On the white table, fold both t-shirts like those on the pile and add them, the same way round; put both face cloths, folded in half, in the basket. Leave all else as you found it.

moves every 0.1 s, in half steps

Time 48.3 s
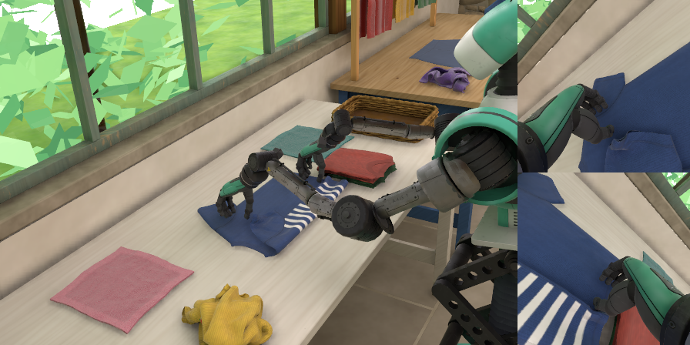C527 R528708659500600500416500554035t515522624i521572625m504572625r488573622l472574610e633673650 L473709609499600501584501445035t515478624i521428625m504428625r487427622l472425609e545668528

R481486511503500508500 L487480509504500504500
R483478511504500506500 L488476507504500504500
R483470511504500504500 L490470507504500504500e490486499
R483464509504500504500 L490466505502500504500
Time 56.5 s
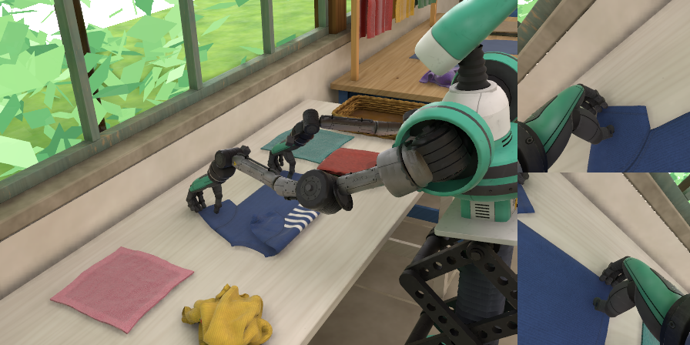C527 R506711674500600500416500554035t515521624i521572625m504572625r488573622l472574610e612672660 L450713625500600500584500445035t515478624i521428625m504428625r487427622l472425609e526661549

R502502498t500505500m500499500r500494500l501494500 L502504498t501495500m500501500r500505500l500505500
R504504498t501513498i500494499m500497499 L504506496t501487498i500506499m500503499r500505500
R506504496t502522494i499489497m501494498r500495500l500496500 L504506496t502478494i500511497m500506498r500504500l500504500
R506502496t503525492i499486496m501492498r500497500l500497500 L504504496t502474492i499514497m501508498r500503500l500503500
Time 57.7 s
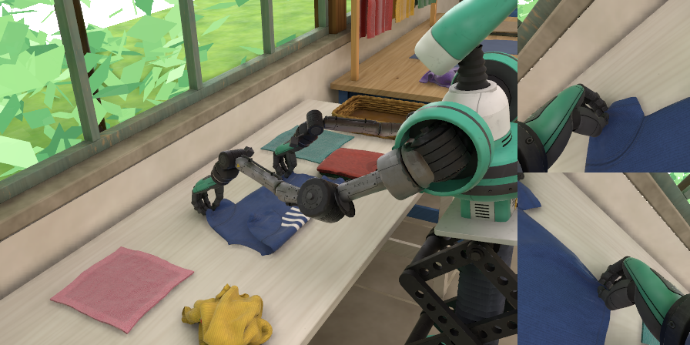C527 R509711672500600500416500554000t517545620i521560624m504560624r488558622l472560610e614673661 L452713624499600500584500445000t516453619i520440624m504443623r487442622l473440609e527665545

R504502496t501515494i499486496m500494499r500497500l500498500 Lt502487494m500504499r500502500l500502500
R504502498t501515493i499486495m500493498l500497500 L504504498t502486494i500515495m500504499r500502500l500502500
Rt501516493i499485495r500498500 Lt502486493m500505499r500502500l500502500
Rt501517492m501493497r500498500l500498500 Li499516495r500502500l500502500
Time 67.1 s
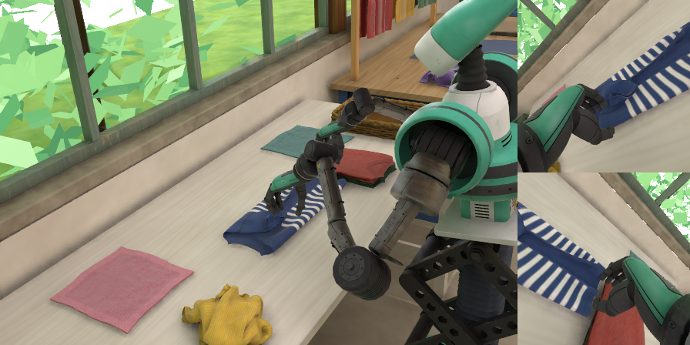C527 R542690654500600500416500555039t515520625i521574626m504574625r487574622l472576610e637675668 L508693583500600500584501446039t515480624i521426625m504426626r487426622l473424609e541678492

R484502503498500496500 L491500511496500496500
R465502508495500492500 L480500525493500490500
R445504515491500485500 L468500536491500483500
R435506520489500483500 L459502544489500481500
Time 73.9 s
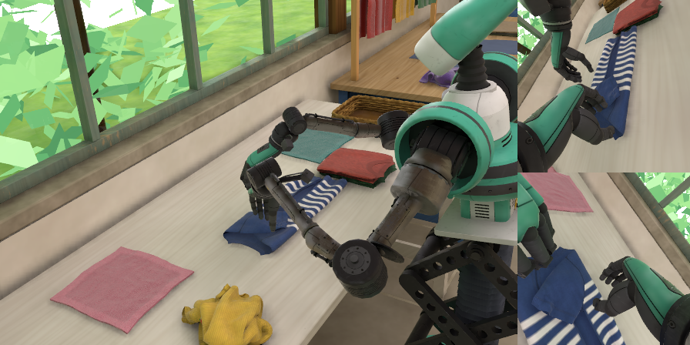C527 R488691613501600500400501506039t515520625i521574626m504573625r487574622l472576610e590665642 L496695572500600500501500400039t515480624i521426625m504426626r487426622l473424609e538668481

R446514440500484502500t500501500r500499500e458452469 L498516498500532500500
R442520436500480502500e454438467 L500518500500532500500
R442526436498476500500m500499501e453438455 L500520500500534500500t500499500m500501500r500501500l500501500
R446532439498474500500m500499501e458442439 L500524500500534500500
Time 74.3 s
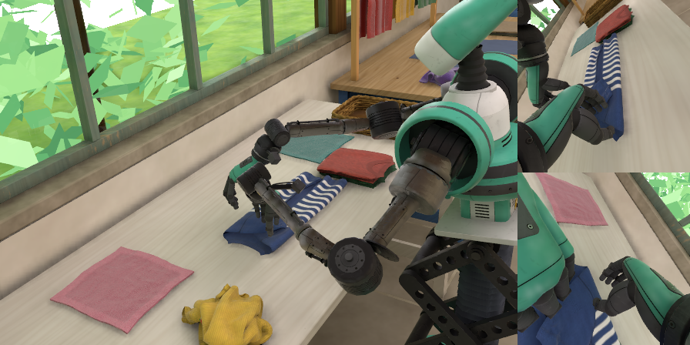C527 R478695601501600500400501493037t515521625i521573626m504573625r487573622l472576610e580654634 L496699572500600500480500402038t515480624i521427625m504426626r487426622l473424609e536669485

R455540449500476502500m500499500e468456432 L500534502500532500500t500498500i500501500
R470548464500482504500e480470439 L502544504500532500500t501494499i500503499m500502499
R485552479500488502500e489486451 L504546506500528500500t500499500i500501500m500501500
R493548492e494496464 L504536506500522500500t500501500
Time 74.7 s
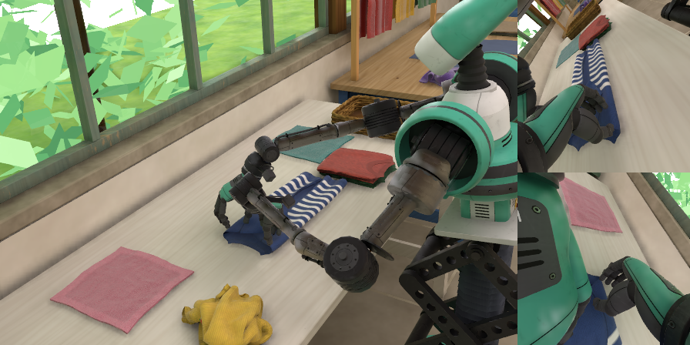C527 R471705593501600501402501479037t515521625i521573626m504572625r487573622l472576610e575647621 L496708573500600500457501410033t515477624i521428625m504428625r487426622l472424609e535671489

R496534498e498500476 L502524504500514500500
R498516500 L500510500
L500502500
hold
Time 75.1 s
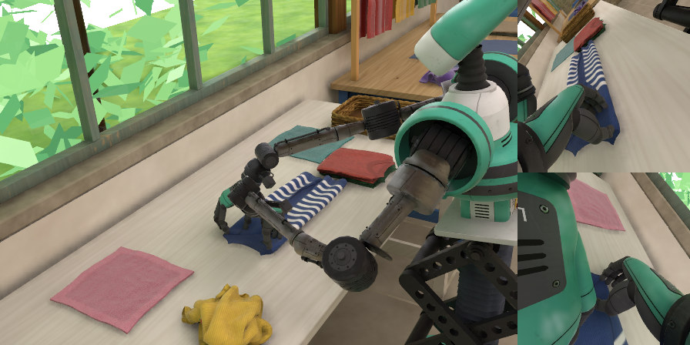C527 R470709593500600501402500479037t515521625i521573626m504572625r487573622l472576610e575647618 L496710573500600501453501412035t515479624i521428625m504428626r487426622l472424609e535672491

hold
hold
R500502500 L500502500
R500504500 L500504500
hold
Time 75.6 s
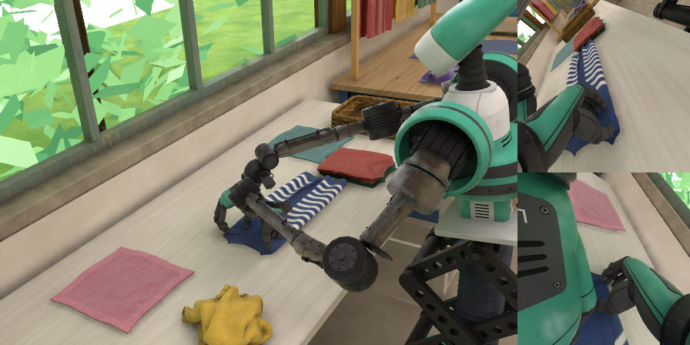C527 R470709593500600501402500480037t515521625i521573626m504572625r487573622l472576610e575647618 L496711574500600501453501412035t515479624i521428625m504428626r487426622l472424609e535672491

hold
hold
R500502500m500501500 L500502500
R500504500 L500504498
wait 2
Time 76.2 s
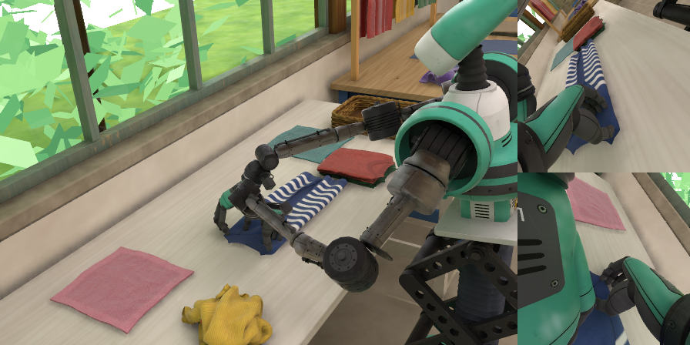C527 R470710593500600501402500480037t515521625i521573626m504573625r487573622l472576610e575647617 L496711573500600501453501412035t515479624i521428625m504428626r487426622l472424609e535672491

hold
R502502500 L502502500
R502504500 L502504500
R500504500 L500504500
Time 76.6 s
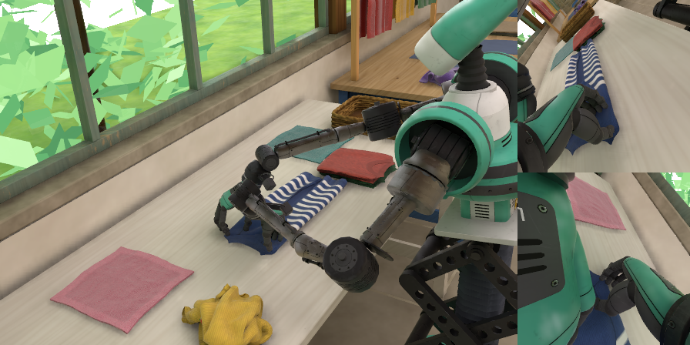C527 R470710593500600501402500479037t515521625i521573626m504573625r487573622l472576610e575647617 L496712573500600501453501412035t515479624i521428625m504428625r487426622l472424609e535672491

hold
R500502500i500499500
Rm499500501 Li500499500
hold
Rt500501500
Ri500500499 L500502500
Rm500501500 L500504500m501499499
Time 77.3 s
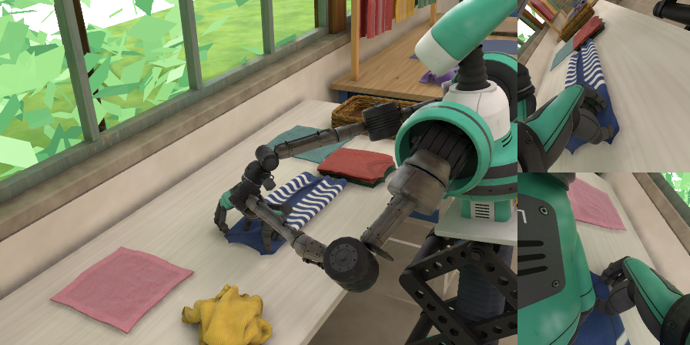C527 R470710593500600501402500479036t515521625i521572626m503572626r487573622l472576610e575647617 L496712573500600501453501412036t515479624i521428625m504428626r487426622l472424609e535672491

hold
Rt501501499m501501500 L500504500
hold
Lt500498500i500501500r500505500l500505500
Rt501500500 Lt500494500i500502500m500500501
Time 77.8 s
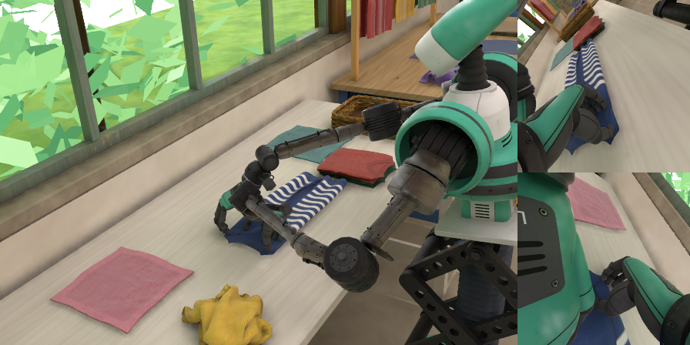C527 R470710593500600501402500479036t515522624i521572625m504573625r487573622l472576610e575647617 L496712573500600501453501412035t515478624i521428625m505427624r487429622l472427609e535673491

Rt500502500i500498500m500498500r500497500l500498500 Lt501492499i500504500m500501501
R502502500t500503500i500499500m500499500r500495500l500494500 L502504502t501486497i500508499m500504500r500502500l500502500
R506504500t501512498i499495499m500496499r500495500 Lt502481495i500512498m500506499r500503500l500503500
R506504502t502522494i499489498m500493498r500496500 L502504502t501484495i500511497m500506498r500504500l500503500
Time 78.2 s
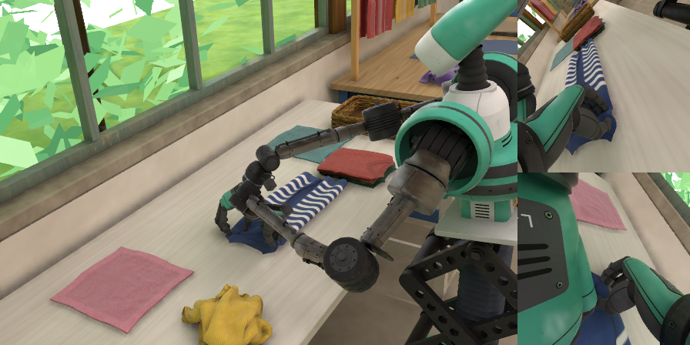C527 R471711593500600501402500479026t516529623i521569624m504570624r488568622l472570610e575648618 L497713574500600501453501412011t516461621i521436624m505432624r487433622l472431609e535673491

R506502502t502526492i499486497m500492498l501498500 L500502502t501488496i499510498m500506499r500504500l500504500
R506502500t502520493i500488497m500493498r500497500l501497500 L500502502t500494499r500504500l500504500
R508500500t501512496i500491498m500494499r500495500l500495500 L502502502t501493498i500508499m500504500
R508500502m500494500r500495500l500495500 L502502502t501492497m500504499r500503500l500504500
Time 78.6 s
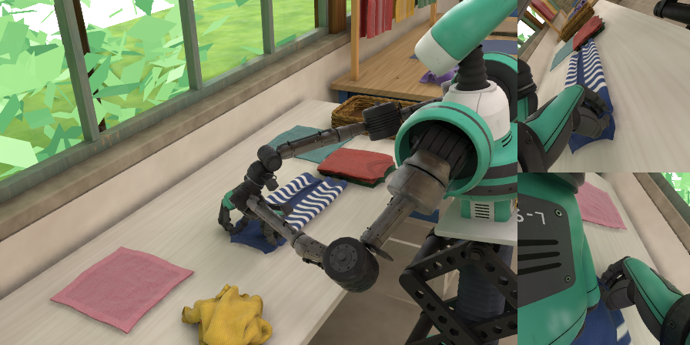C527 R472711593500600501402500479001t517546619i521561624m504562623r487564622l472566610e576649622 L497713574500600501453501412003t516457620i521440624m505437624r487438622l472435609e535673492

R506500502t501509497i500490498m500494500r500496500l500495500 L502502502t501490496i500510497m500505499r500504500l500504500
R504502502t501511496i500489497m500494499r500496500l500496500 L502502502
R506502500t501512495i500488496m500494498r500496500l500496500 L502502502t502487495i499511496m500504499l500502500
R506502502t501514494i499487496m500493498r500496500l500497500e503498516 L502502504t502485493i499512496m500504499r500502500l500502500
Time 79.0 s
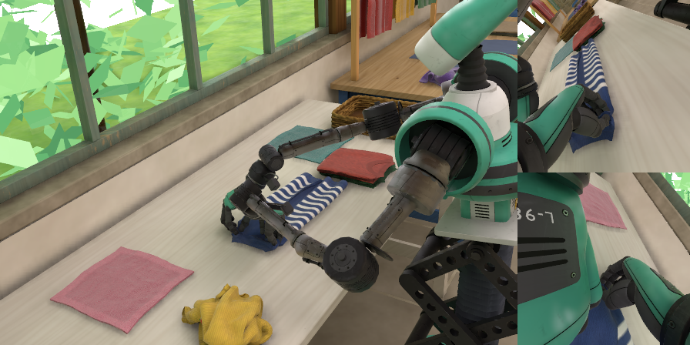C527 R473711593500600501402500479000t517545620i521560624m504560624r488558622l472560610e576650624 L497713575500600501453501412001t516456620i521440624m504440623r487441622l472439609e535673492

R506500502l500497500e501496516 Lt502484493i499513496m500505499
R506502502i499486495m500493498r500498500e501498512 L502502504r500502500
Rt501515493i500485495m501493498r500498500l500498500e506502506 Lt502483492i499514495m500505499l500501500
R502502502m501492498 Lr500502500l500502500
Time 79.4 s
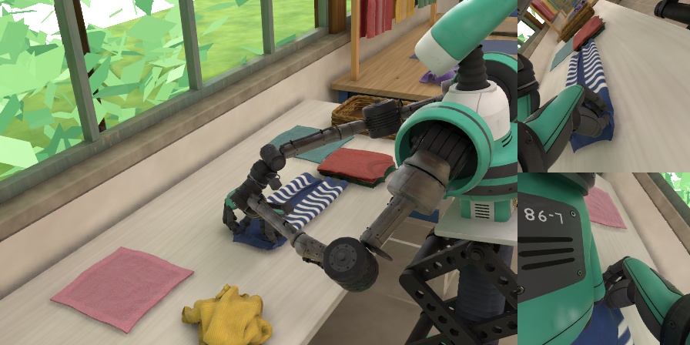C527 R474710594500600501402500479000t517545620i521560625m504559625r487556622l472558610e577649627 L497712575500600501453501412000t516456621i520440625m504442624r487443622l472441609e535673492

Rt502516493 Lt502482492i500515495m500505499
Rt501516492i499485494m500493497r500498500l500498500 Lm500505498
Rt501517492m500493497 Lm500506498r500501500l501501500
Ri498484494 Lt502481491i498516494r500502500l500502500
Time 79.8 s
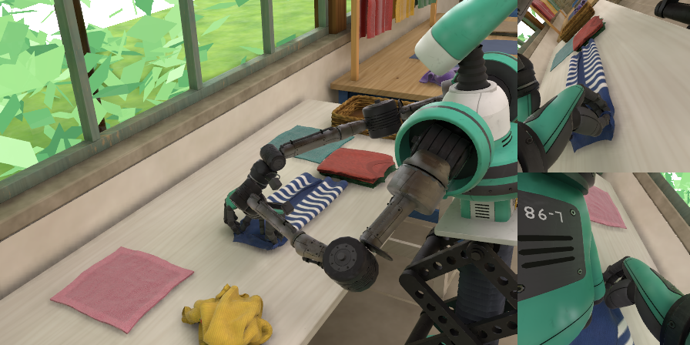C527 R474711594500600500402500479000t517546620i521560625m504554623r488554622l472556610e577649627 L497712575500600501453501412000t516456621i521440625m504443624r487445622l472444609e535673492

Li498516494
Rt501517492 Ll500501500
Rm500495498r500499500l500499500 Lm501506498
R500496502i499483494 L502498502i499517494
R500482506500498500500t502518492 L504482504t502480491l500501500
R499464510500494500500e499478522 L506464506r500501500
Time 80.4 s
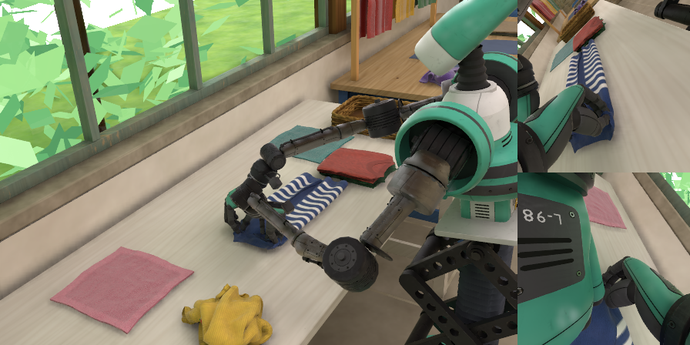C527 R474709594500600500402500479000t516546621i520560626m504554624r488553622l472555610e577649628 L498711575501600500453501412000t516456621i520440626m505443625r487446622l472444609e535673492

R501446516500492500500t502519491i500482493m501494498r500499500l500499500e498466532 L511444513i500518493m500506497
R505436520498490500500 L517436517498500502500t503479490m500507497r500502500l500501500
R510436525496488502500i499481493r500499500 L521434523496502502500
R516438529494488504500l501499499e514472559 L522436529494500504500
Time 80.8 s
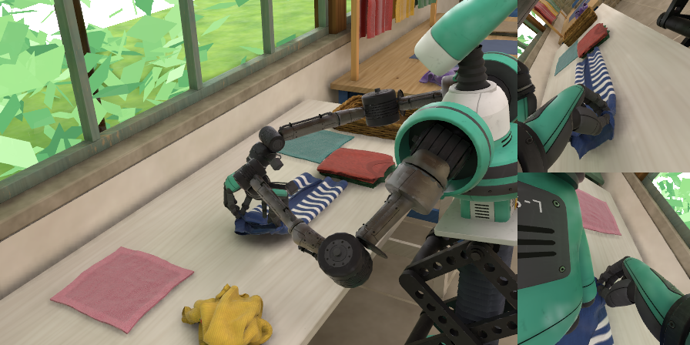C527 R475698598499600500404499472000t518546621i523560626m505553624r488552622l472554610e577644636 L500699579499600499453499412000t517455622i522440626m504444625r487448622l472446609e532670494

R522440535494486504500r500499500e518468565 L528438536494500504500
R526442540494486504500t501519490m500494497l500499500 L532440540494500504500i498519493
R527448542494486504500 L533446542494500504500
R529450544494486504500 L535452544494500504500
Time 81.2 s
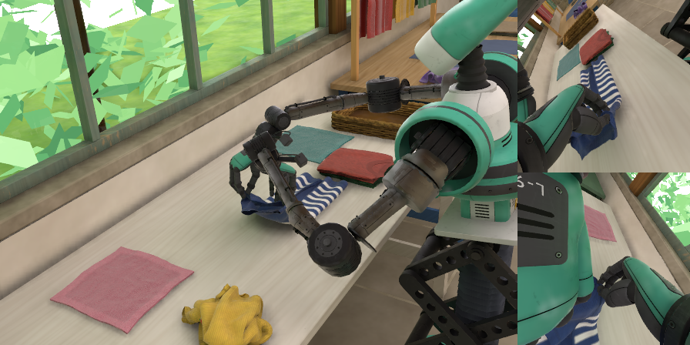C527 R480686605496600495407495463000t517546621i522560626m504553624r488551622l472553609e582639649 L506687587497600495453494412000t517456622i521440626m504444624r487448622l472446609e528668501

R531458546494484504500 L535460546494500504500t502478489m500507497l500501500
R533464548494484506500t501520490 L535464550494500504500
R535468550492486505500 L539468555494500506500
R537470554492486505500 L541470557492500505500r500501500
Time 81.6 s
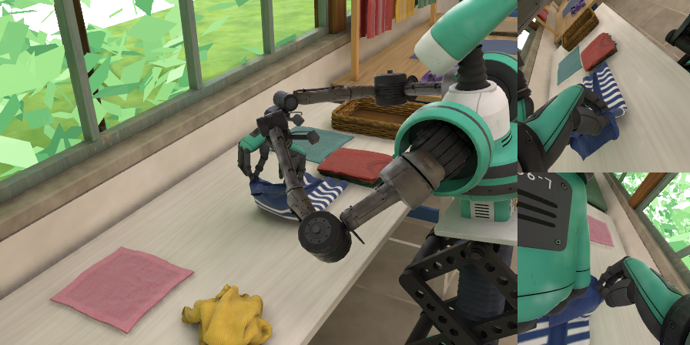C527 R487678615493599491412489454000t517546621i522560626m504553624r488551622l472552609e590639659 L513680596494599490453488412000t516456622i521441626m504445624r487448622l472447609e524667512

R539476557492484505500 L542474559492500505500i499519492
R540480559492484507500 L542480561492500505500
R541488557492486507500i498481492 L542488561492500505500
R541496557492488507500r500499500 L542496559492500505500
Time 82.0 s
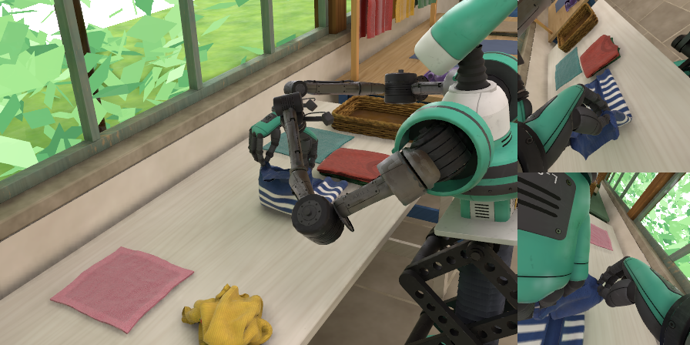C527 R495674626489598484418482446000t517546621i522560626m504553624r488551622l472552609e599643668 L522675608490598484454481413000t517456622i522441626m504445624r487449622l472447609e522664526

R539506557492488507500 L542504559492500505500
R539516557492490507500 L542514559492500505500
R541526555490490507500 L542522559492500507500
R541530555490492507500 L540528559492500507500
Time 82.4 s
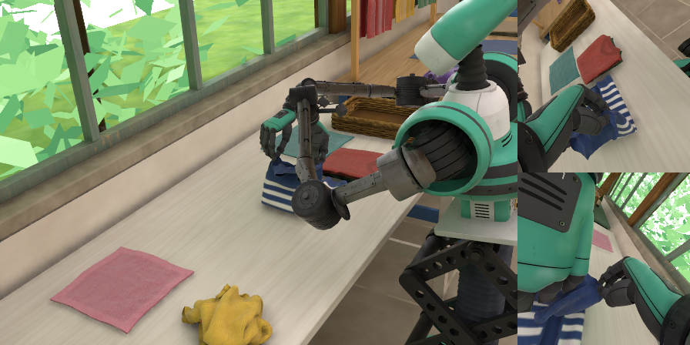C527 R503677637484596477423474441000t517546621i521560626m504553624r488550622l472552609e609649673 L530678620485596477455473415000t517456622i522441626m504445624r487449622l472447609e523663539

R537534552492492507500 L541532557492500507500
R535536548492492507500 L539536553492500505500e509484549
R531542544492492507500 L535540548492500505500e500470540
R529544542492494505500 L529546544492500505500e500470536
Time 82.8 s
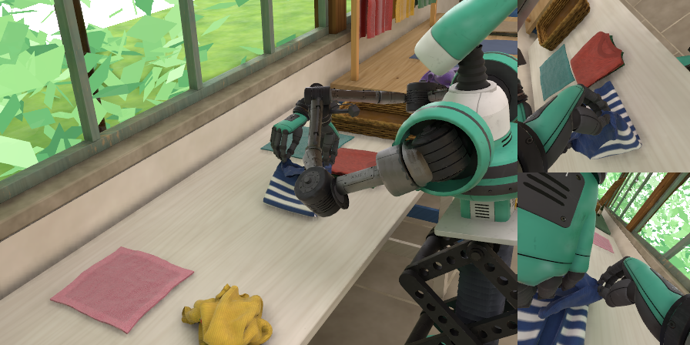C527 R510684647480593470428466439000t517546621i521560626m504553624r488550622l472552609e618655675 L538685631481594470457465417000t517456622i522441626m504445624r487449622l472447609e525660549

R528550540492496505500 L529552542492500505500e512486539
R526550536494498506500 L526552536494500504500
R518542525496498504500 L520542527496500504500
R511528515496498502500 L513528517498500502500
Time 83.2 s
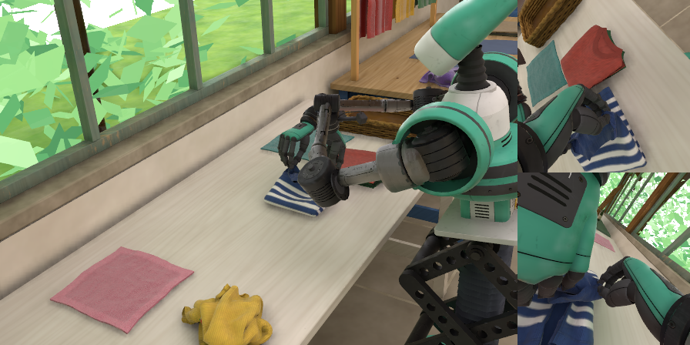C527 R515694654477591466431460439000t517546621i521560626m504553624r488550622l472552609e622660675 L543695638478591465458459419000t517456622i522441626m504445624r487449622l472447609e529658556

R504512506 L506514506
R502504500
hold
hold
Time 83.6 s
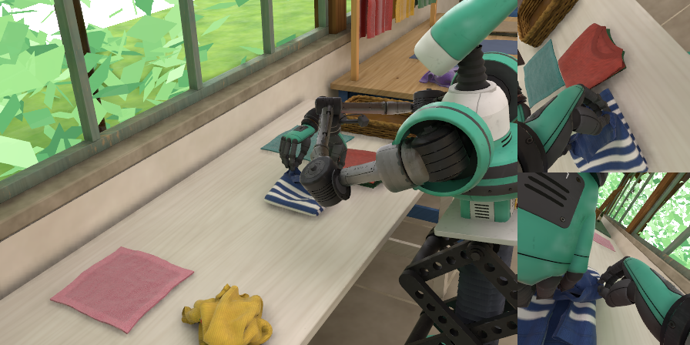C527 R515695655477591464432459440000t517546621i521560626m504553624r488550622l472552609e622661674 L544697639477591465458459419000t517456622i522441626m504445624r487449622l472447609e529659557

hold
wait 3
L500498500498500502500
hold
hold
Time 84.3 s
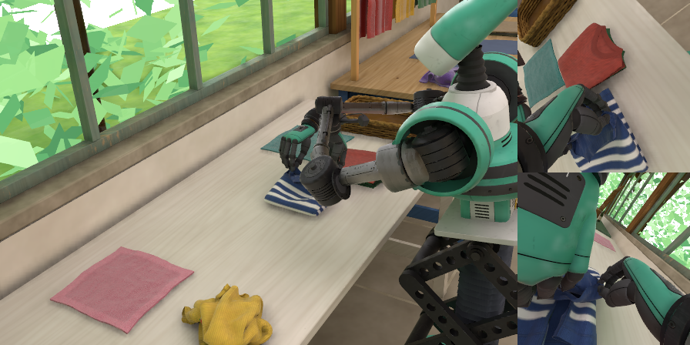C527 R515695655477591464432459440000t517546621i521560626m504553624r488550622l472552609e622661674 L544697639477591464458458420000t517456622i522441626m504445624r487449622l472447609e530658557

hold
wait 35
R502504502496500504500 L502504502496500502500
R504508506492500505500 L504508504492500505500
R503516508487500509500e504512494 L505514508488500507500
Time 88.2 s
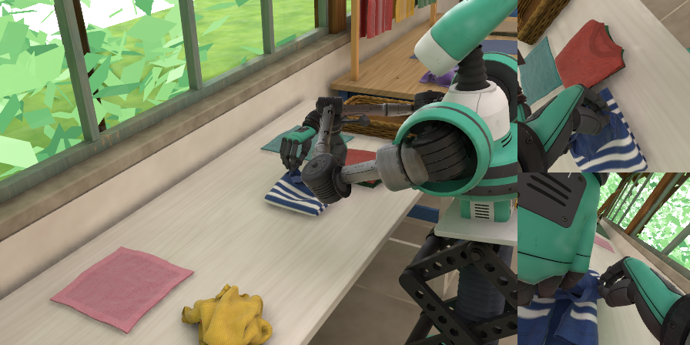C527 R516696656475589461433455441000t517546621i521560626m504553624r488550622l472552609e623662674 L544698639475589461459454421000t517456622i522441626m504445624r487449622l472447609e530658559

R503518510485500511500 L505518510485500509500
R505520508483500511500 L505520510483500511500
R505520508481500511500 L505518510483500513500e518476537
R505520508481500511500 L507518510483502511500e518468537
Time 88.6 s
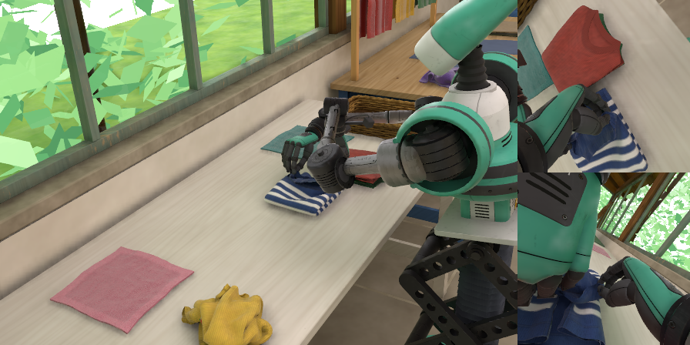C527 R516700657468581451437443447000t517546621i521560626m504553624r488550622l472552609e623666672 L545702641468581451463442428000t517456622i522441626m504445624r487449622l472447609e534655566

R505520508483500511500 L505518510483500511500e518466537
R504516506487500509500 L505516508487500509500e516474531
R504512504490500505500 L504512504492500505500e511482521
R502502502t500513494i499484494m500496498r500502500l500502500 L504504504496500502500t501484493i498514495m501504498r500498500l500499500e507484512
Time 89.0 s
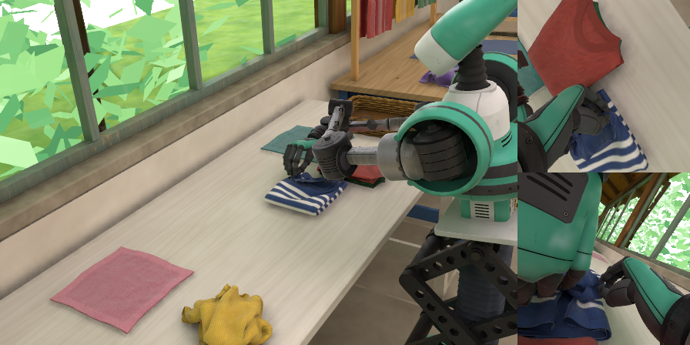C527 R517703658464574444440435453000t517547621i521560626m504553624r488550622l472553609e622669669 L545705642464575444467434433000t517456622i522441626m504445624r487449622l472447609e537649572

R502500504t499499500i499492497m500502500r500506500l500505500 L502500502498500502500t499498499i498506498m501499500r500494500l500495500e503486508
R502498504t498488503i499500499m500507501r500510500l500510500 L504496504t498510502i499499499m500494501r500490500l500494500e502486506
R504496506i499499499m500506501r500507500l501506500 L504496504i499500499m500496501r500494500l501494500e500488506
R504496506504500498500t498484503i500505500m500509501r500508500l501507500 L504492506504500498500t499514502i499494500m500492501r500492500l501493500e496488500
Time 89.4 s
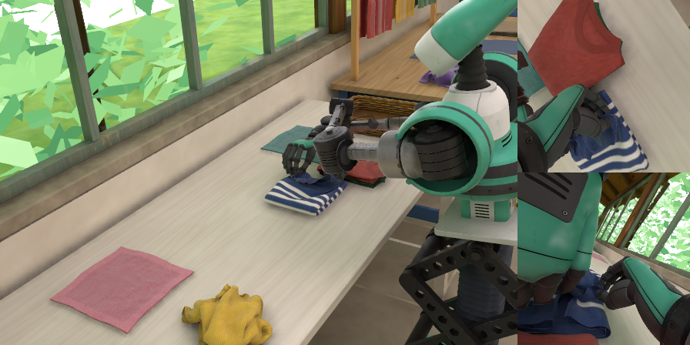C527 R517703659464575444440435453008t515536624i521559625m504559625r488559622l473561609e622669669 L546704643463574444467433433009t515465624i521441625m504440625r487441622l473440609e538646574

R504496506506500496500t499493501i500502500m500503500r500503500l500503500 L504494504506500494500t500506501i500497500m500498500r500497500l500495500e490490495
R504494504508500495500t500493500i500507500m500506500r500507500l500507500 L504492504508500495500t500507500i500493500m500494500r500493500l500493500
R504494504508500495500t501500499i500502500m500501500r500502500l500503500 L504492504508500495500t500501500i500498500m500499500r500498500l500497500
R504486506510500495500t500497500i500505500m500504500r500505500l500505500 L504486504510500493500t500504500i500496500m500496500r500495500l500495500
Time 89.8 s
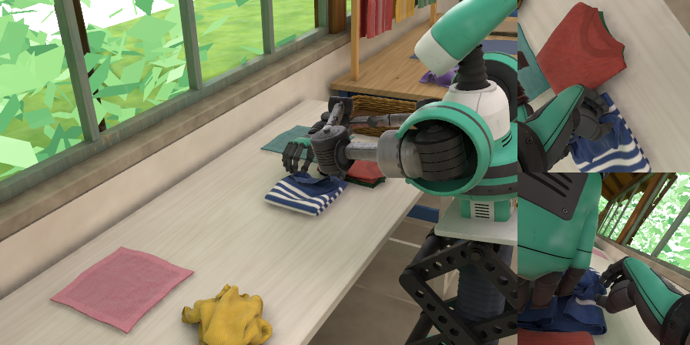C527 R518702661466579448438440449020t515529624i521565625m504564625r487565622l473567609e623667670 L547703645466579448464439430021t515471624i521435625m504435625r487435622l473433609e536645572

R504480506512500493500t500498500i500502500r500502500 L504480504513500491500t500502500r500498500e479490483
R502468506517500489500t500496500i500503500m500504500r500504500l500504500 L504470500517500489500t500503500i500497500m500497500r500497500l500496500e468480474
R500460504521500487500t500498500i500501500m500502500r500502500l500501500 L502460498521500487500t500501500i500499500l500499500e464482466
R496458500523500485500 L500460494523500485500
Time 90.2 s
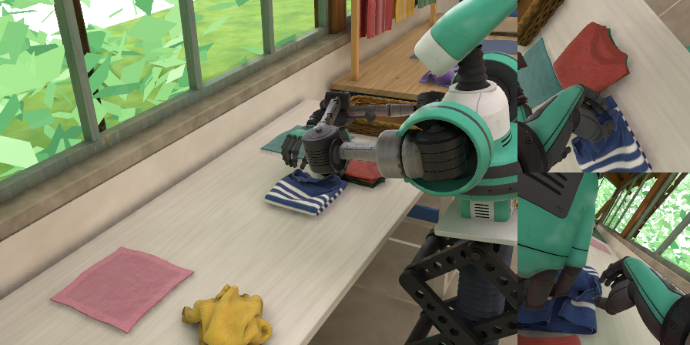C527 R519696662473587459434452442027t515526624i521568625m504568625r487569622l473570609e625663674 L548697645473587459460451423026t515474624i521432625m504432625r487432622l473430609e530643567

R494460498523500485500t500501500m500499500r500499500 L499462490523500485500r500501500
R492464496523500485500 L497466486523500485500m500501500
R490464493525500486500m500501500l500499500 L493464486523500485500t501499500r500502500l500501500
R489466487525500486500t501505499i500498500m500499500 L491466481523500483500i500501500r500501500
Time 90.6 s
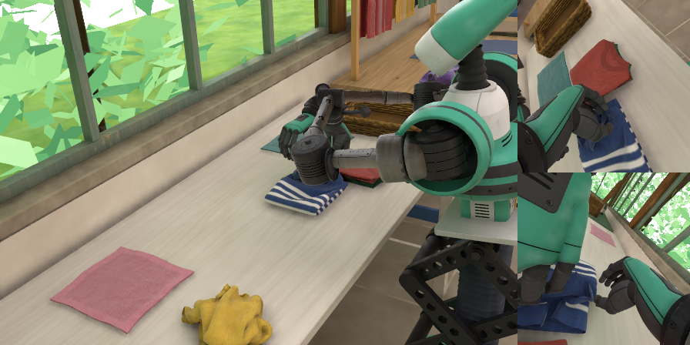C527 R517689662483595474430470436026t515527624i521567625m504568625r487568622l472570609e623655677 L547690643482595474456469416025t515474624i521432625m504433625r487433622l472430609e524644557

R487468485523500485500t500501500i500499500 L489470477521500485500t500499500
R489476485517500487500t500499500 L489478477517500489500
R491482487512500493500 L493484484513500491500
R494492494506500496500 L497492492
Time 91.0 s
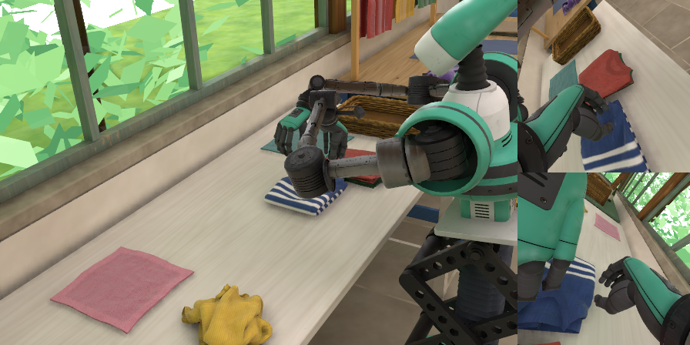C527 R515685659490598485428483433024t515527624i521566625m504566625r487567622l472569609e618650678 L546686640490599486454483413024t515473624i521433625m504433625r487433622l472431609e519647547

hold
hold
R502500500
hold
hold
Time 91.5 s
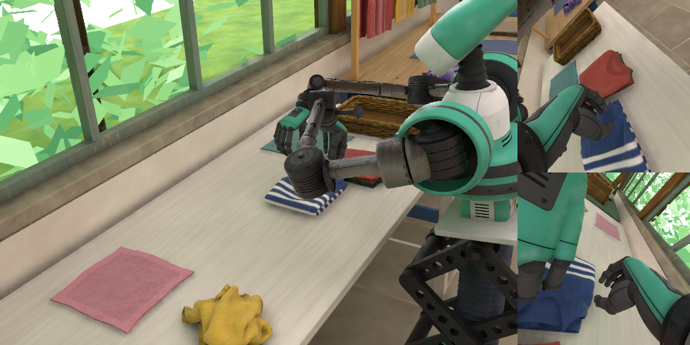C527 R515684659490598485428483433025t515527624i521566625m504566625r487567622l472569609e618649678 L545686640491598485454483413024t515473624i521433625m504433625r487433622l472431609e519647547

R497500488504498498500m500501500 L495490484502498500500t500501500i500499500m500499500r500499500l500499500
R491502477506496496500t500499500i500502500m500502500r500501500l500502500 L488480467502498498500t500503500i500497500m500497500r500497500l500497500
R488502463508494497500 L479468447504496496500t500504500i500497500m500497500r500496500
R485502455510492495500t500497500i500503500m500502500r500503500l500503500 L476462436504496496500
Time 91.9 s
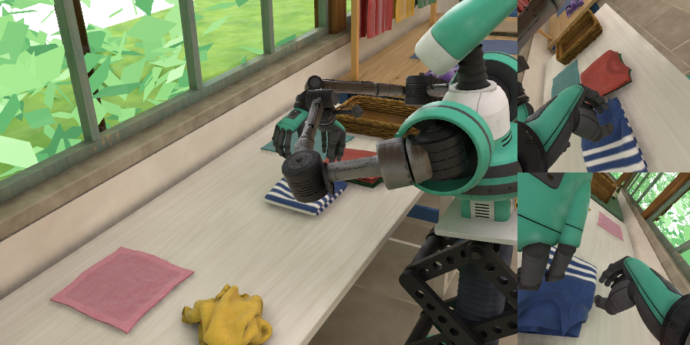C527 R514685656493599488429487431027t515526624i521568625m504568625r487568622l472571609e615649677 L543682634492599487455485412029t515475624i521431625m504431625r487431622l472429609e517647540

R487504451512492495500t500498500e471486490 L472460430506496496500t500504500i500496500m500497500r500496500l500496500e481486425
R487506451512492493500t500497500i500502500m500503500r500503500l500502500 L472462428504496496500t500502500i500498500r500498500l500497500
R491508453510494493500m500502500 L470464428504494496500t500504500i500495500m500495500r500496500l500495500
R491510453510492495500i500502500m500502500l500502500 L472468428504494496500t500502500i500498500m500498500r500498500l500498500
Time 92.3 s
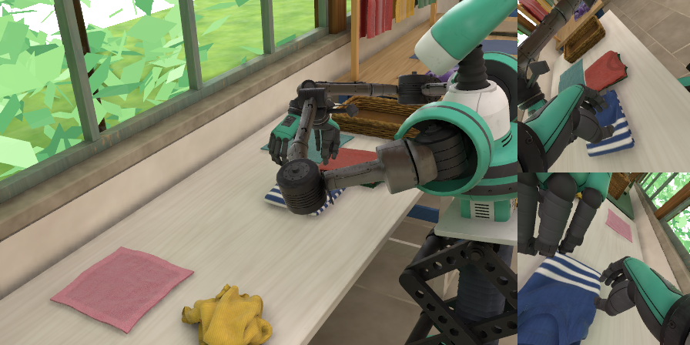C527 R511687646498600496432496427032t515523624i521570625m504571625r487571622l472573609e609646674 L538674620495599491457490410036t515479624i521427625m504427626r487427622l472425609e514644524

R493510453508492497500 L470470428504496496500t500505500i500495500m500495500r500495500l500495500
R493512453504490498500t500499500m500501500r500501500 L468472428504496496500t500502500i500498500m500498500r500498500l500498500
R495512452500490500500 L466476428504496496500t500506500i500495500m500495500r500495500l500495500
R499516450500490500500t500498500i500501500m500501500l500501500 L466478428504496496500t501502500i500498500m500499500r500498500l500499500
